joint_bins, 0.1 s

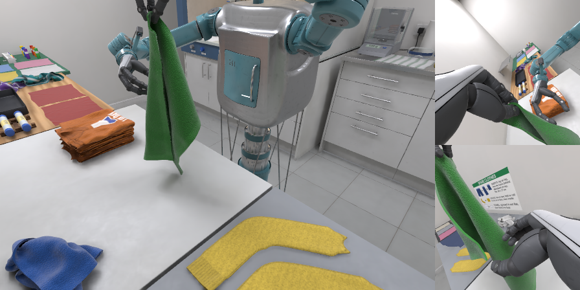R joints 73 30 -62 88 107 -44 33, 515 32 1119, -42 79 -45, 88 48 1, 42, tips 16 18 125, 21 75 126, 4 75 125. L joints -55 137 87 77 142 -61 -38, 529 124 1311, 11 -36 -92, -28 88 -38, 0, tips 16 -36 125, 22 -50 126, 4 -48 125. Torso joints 330. Base. Camera 795 713 1364, -51 -67 -54, -79 61 0

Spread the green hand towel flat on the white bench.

129 137 120 145 108 143 158 113 128 128 128 128 124 128 128 125 128 128 128 128 128 128 128 128 0 128 128 128 128 128 128 128 128 128 128 128 128 128
